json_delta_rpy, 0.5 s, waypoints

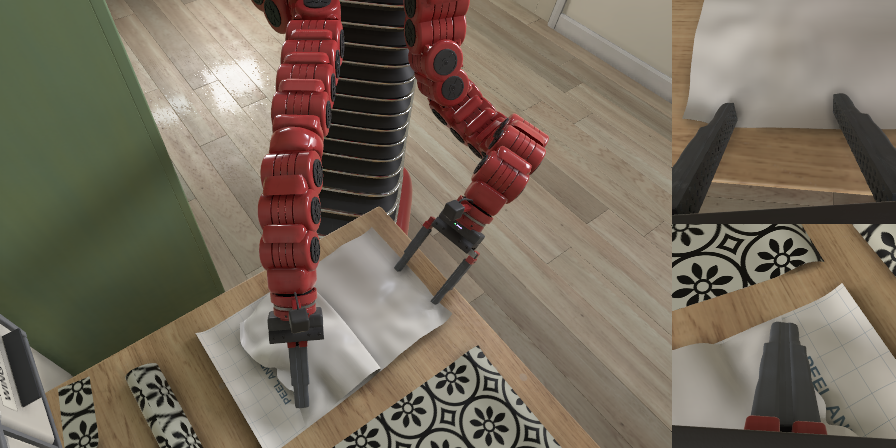R 853 62 837, 71 20 -67, 28 -96 1, 0. L 603 223 815, 58 -44 -68, -60 -80 0, 80. Camera 1039 149 1595, -56 -11 -82, -19 98 0

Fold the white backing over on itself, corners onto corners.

{"right": {"position": {"x": 0.2, "y": 12.2, "z": -25.4}, "rotation": {"roll": 0.0, "pitch": -0.4, "yaw": 0.1}}, "left": {"position": {"x": 0.2, "y": -0.7, "z": -10.1}, "rotation": {"roll": 0.7, "pitch": 1.0, "yaw": -0.2}}}
